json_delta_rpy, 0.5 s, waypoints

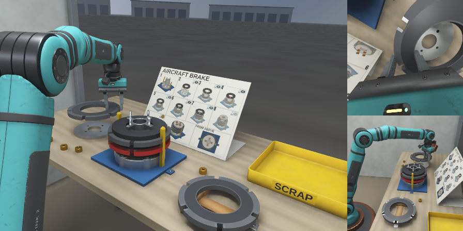R 843 118 110, 0 -2 -100, -35 94 -2, 48. Camera -147 -336 482, 92 18 -35, 21 -98 4

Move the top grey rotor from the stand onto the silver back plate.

{"arm": {"position": {"x": 5.0, "y": 8.8, "z": -81.0}, "rotation": {"roll": 1.2, "pitch": 0.3, "yaw": 0.1}, "grip": 0.34}}
